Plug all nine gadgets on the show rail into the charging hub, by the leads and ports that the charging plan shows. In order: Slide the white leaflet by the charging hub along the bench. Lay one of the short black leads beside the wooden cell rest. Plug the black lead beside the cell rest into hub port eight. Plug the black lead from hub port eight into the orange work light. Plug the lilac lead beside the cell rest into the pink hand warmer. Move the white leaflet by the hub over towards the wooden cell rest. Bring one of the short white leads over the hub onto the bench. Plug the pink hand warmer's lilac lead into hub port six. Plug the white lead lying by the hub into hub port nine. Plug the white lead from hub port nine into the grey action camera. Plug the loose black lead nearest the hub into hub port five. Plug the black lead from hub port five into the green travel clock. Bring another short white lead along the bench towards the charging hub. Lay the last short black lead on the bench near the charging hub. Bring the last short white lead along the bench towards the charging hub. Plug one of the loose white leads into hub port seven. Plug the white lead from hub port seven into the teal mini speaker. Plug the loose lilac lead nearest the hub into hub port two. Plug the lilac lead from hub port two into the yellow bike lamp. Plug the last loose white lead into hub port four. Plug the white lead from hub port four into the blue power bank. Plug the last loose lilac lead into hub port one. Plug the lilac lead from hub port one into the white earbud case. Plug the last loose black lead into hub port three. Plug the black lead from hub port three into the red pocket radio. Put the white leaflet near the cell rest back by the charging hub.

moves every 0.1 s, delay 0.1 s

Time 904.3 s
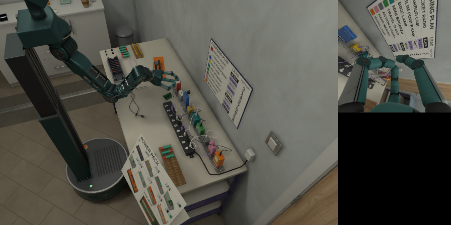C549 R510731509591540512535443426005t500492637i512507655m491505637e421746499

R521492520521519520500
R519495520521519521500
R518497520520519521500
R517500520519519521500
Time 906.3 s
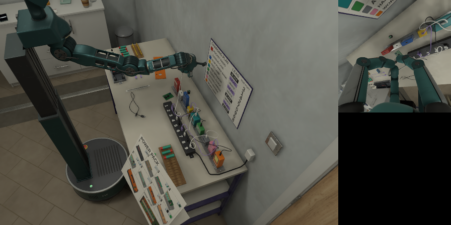C549 R530743540507595531435528429005t500492637i512507655m491505637e449707511

R500506500e500507500
R500513500e500514500
R500520500e500520500
R501525500e500523500
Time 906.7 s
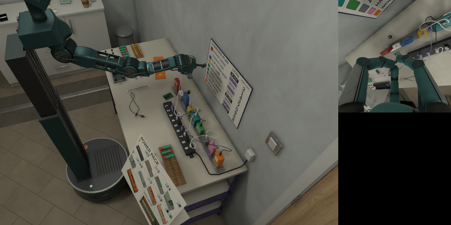C549 R530747540507595531435528429005t500492637i512507655m491505637e449710511

R500529500e499525500
R500524500e500523500
R500521500e500522500
R500522500e500523500
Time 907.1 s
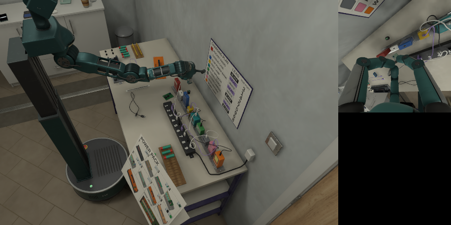C549 R530758540508595531435528429005t500492637i512507655m491505637e449719511

R500523500e500524500
R500523500e500524500
R500523500e500524500
R500524500e500524500
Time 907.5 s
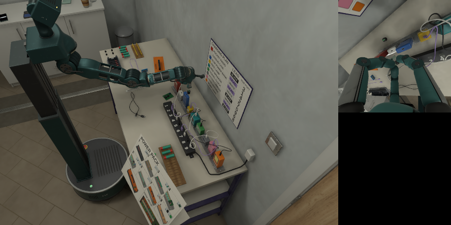C549 R530768540508595531435528429005t500492637i512507655m491505637e449729511

R500523500e500523500
R500520500e500522500
R500516500e501521500
R500510500
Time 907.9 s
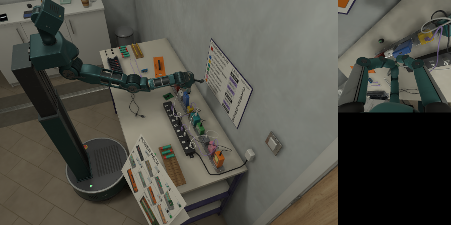C549 R530777540508595531435528429005t500492637i512507655m491505637e449739511

hold
hold
hold
hold
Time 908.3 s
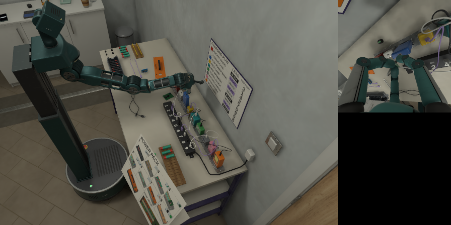C549 R530778540508595531435528429005t500492637i512507655m491505637e449742511

hold
Ri508505500
Ri508504499
Ri508504499
Ri508505500
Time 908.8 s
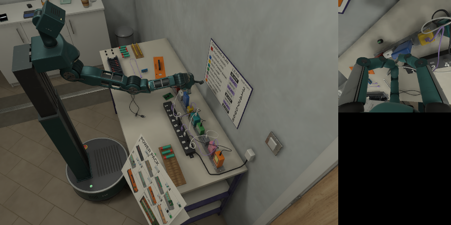C549 R530778540508595531435528429009t500492637i517510654m491505637e449742511

Ri505503502
Ri499499502
hold
hold
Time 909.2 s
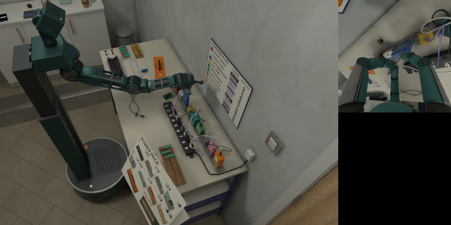C549 R530778540508595531435528429012t500492636i522513656m492505637e449742511

hold
Ri489494495
Ri488493495
Ri491495496
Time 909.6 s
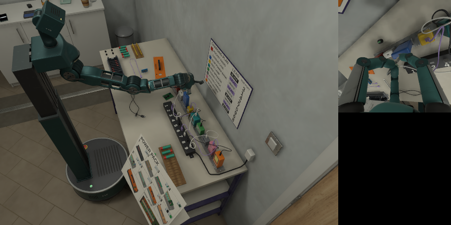C549 R530778540508595531435528429008t500492636i517510655m491505637e449742511

Ri498499499
Ri500501500m505496496
Ri500501500m505496496
hold
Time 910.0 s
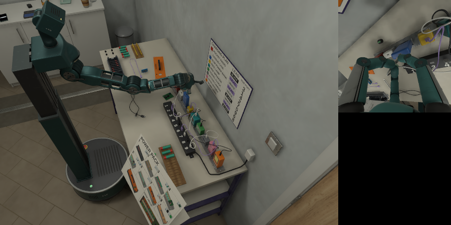C549 R530778540508595531435528429007t500492636i515509654m491505637e449742511

hold
hold
Ri491495497
Ri488493496
Ri488493496
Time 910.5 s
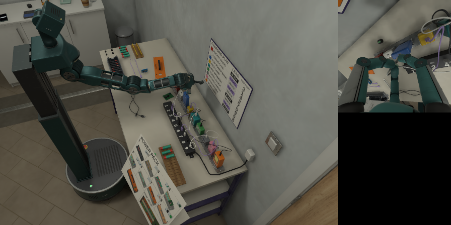C549 R530778540508595531435528429006t500492637i514508654m491505637e449742511

Ri487493495
Ri487492493
Ri488493492
hold
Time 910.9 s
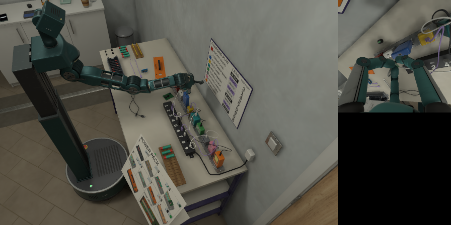C549 R530778540508595531435528429003t500492637i509505653m491505637e449742511

hold
hold
R500500500499505500500
R500501500498509500500
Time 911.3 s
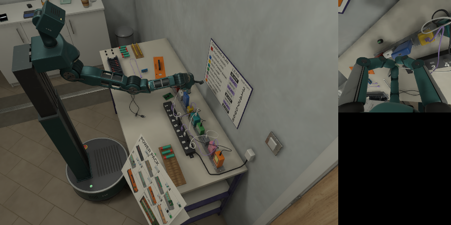C549 R530778540508595531435528430003t500492637i509505652m491505637e449742511

R500502500497511500500
R500502500497511500500
R500502500497511500500
R500502499497511500500
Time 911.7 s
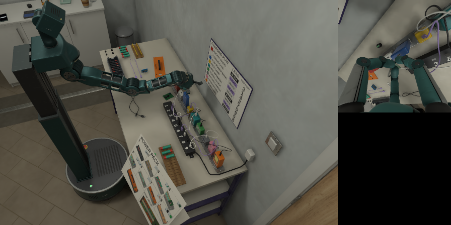C549 R530779540512596526425526440003t500492637i509505652m491505637e447748513

R500502500497511500500
R501502500497510500500
R500503500497506500500
R500503500
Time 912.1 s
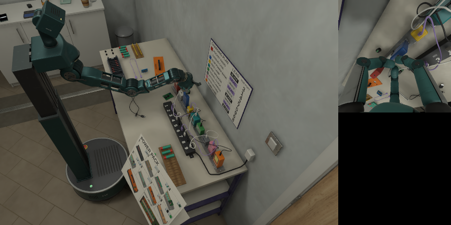C549 R530780539515597520416523450003t500492637i509505652m491505637e445752516

R500503500
R500502500500500500500
R500500500
hold
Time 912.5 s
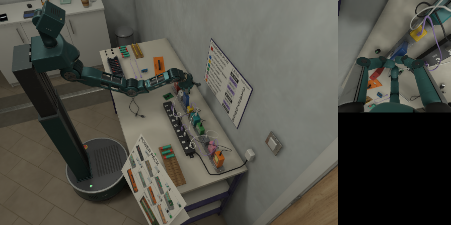C549 R530781539516597519416523451003t500492637i509505652m491505637e445752516

hold
hold
R500501500499499500500
R500502500498497500500
R500503500
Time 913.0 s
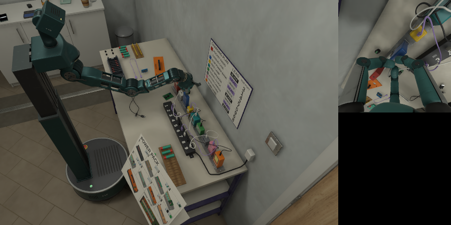C549 R530781539515597518417522450003t500492637i509505652m491505637e445752516

R500502500
R500503500
R500504500
R500505500
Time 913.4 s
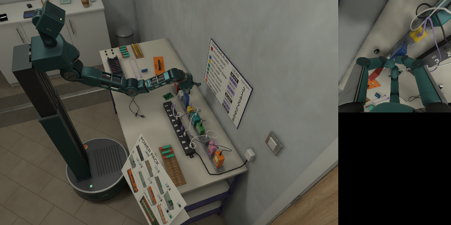C549 R530782539515597517417522448003t500492637i508505652m490505637e445752516

hold
hold
hold
hold
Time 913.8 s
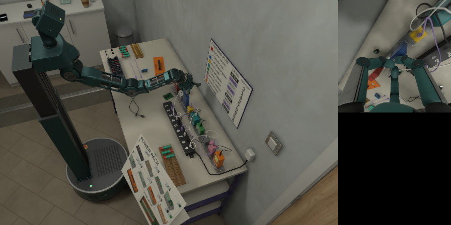C549 R530782539515597517417522448003t500491637i508505651m490506637e445752516

hold
R500503501
hold
hold
Ri503502502
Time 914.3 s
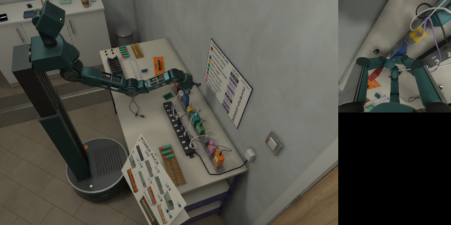C549 R530782539515597517417522448003t500491637i508505651m490506637e445752516

Ri506503502
Ri508504503
R500501500
R500499500499500500500i501500500
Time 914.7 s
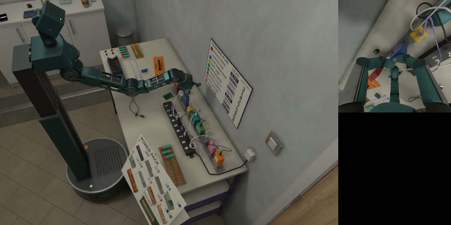C549 R530783539515597517417522448007t500491637i514508654m490506637e445752517

R500498500496500499500i497498499
R500498501493500498500
R499499502491500497500
R498500503491500496500
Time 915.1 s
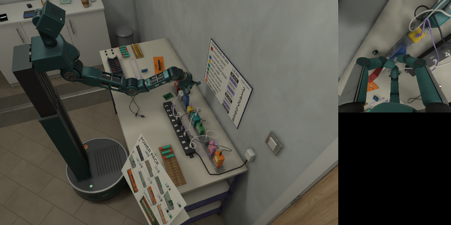C549 R530782539517598511418520447006t500492636i513507654m491505637e445752518

hold
R499502501498500499500
hold
hold
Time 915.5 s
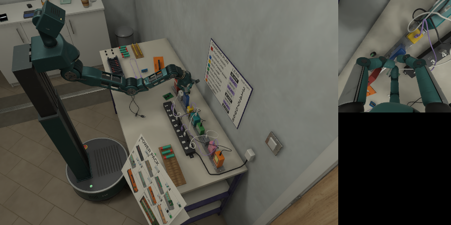C549 R530782540520598504418519445006t500492636i513507654m491505637e443754521

R501501500i496498498
R502501501i494496497
Ri492495496
Ri491495495
